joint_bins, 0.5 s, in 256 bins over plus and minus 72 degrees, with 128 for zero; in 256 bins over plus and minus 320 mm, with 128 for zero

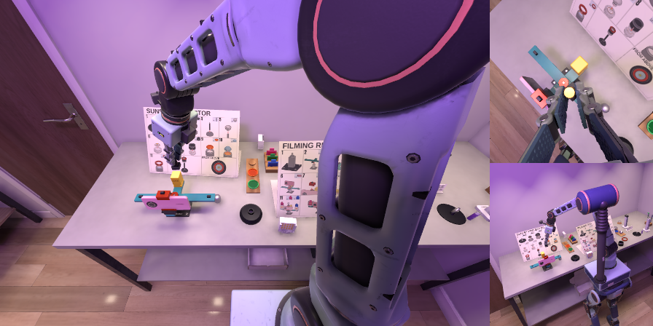R joints -15 13 25 106 2 42 -23, 429 353 281, 19 32 -93, 87 -49 1, 14. Torso joints 407. Base. Head 0 46. Camera 1 135 695, 70 0 -72, 0 -100 0

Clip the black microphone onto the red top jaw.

116 124 130 137 122 120 147 0 128 128 128 128 128 128
